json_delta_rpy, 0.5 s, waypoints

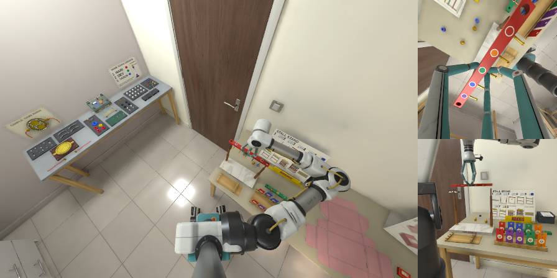R 454 -288 339, 0 1 -100, -80 60 1, 16, tips 0 -28 199, 2 5 199, -9 5 197. Base. Camera 46 -12 1200, 53 -1 -85, -3 -100 -1

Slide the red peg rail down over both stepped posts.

{"arm": {"position": {"x": -5.7, "y": -1.2, "z": -61.3}, "rotation": {"roll": 1.0, "pitch": 0.1, "yaw": 3.3}, "grip": 0.01, "thumb": {"thumb_x": 1.0, "thumb_y": 24.0, "thumb_z": -7.0}, "index": {"index_x": -14.8, "index_y": -24.0, "index_z": -11.9}, "middle": {"middle_x": 10.0, "middle_y": -10.0, "middle_z": -5.0}}, "base": {"forward": 0.0, "left": -0.1, "turn_left": 0.0}}
